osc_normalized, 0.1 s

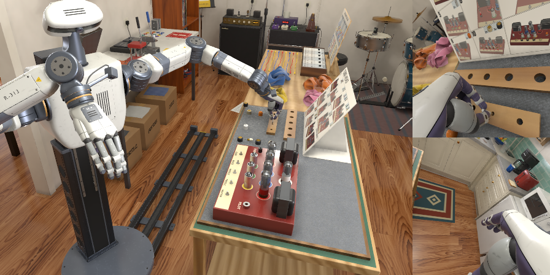R 524 -166 336, 0 0 -100, 100 0 0, 96, tips 15 -12 123, 21 106 124, 4 106 125, -13 107 122, -28 104 102. L 371 765 64, 0 -2 -100, -33 -94 2, 0, tips 15 -38 124, 17 -56 125, 6 -44 69, -10 -41 61, -21 -40 55. Base. Camera 1146 -461 788, -61 61 -51, 70 71 2

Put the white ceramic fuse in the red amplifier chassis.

[0.000, 0.000, 0.000, 0.000, 0.000, 0.000, -1.00, 0.000, 0.000, 0.000, 0.000, 0.000, 0.000, 0.000, 0.000, 0.000, 0.000, 0.000, 0.000, 0.000, 0.000, 0.000, 0.018, -0.036, 0.072, 0.000, -0.001, -0.027, 0.99, 0.000, 0.000, 0.000, 0.000, 0.000, 0.000, 0.000, 0.000, 0.000, 0.000, 0.000, 0.000, 0.000, 0.000, 0.000, 0.000, 0.000, 0.000]
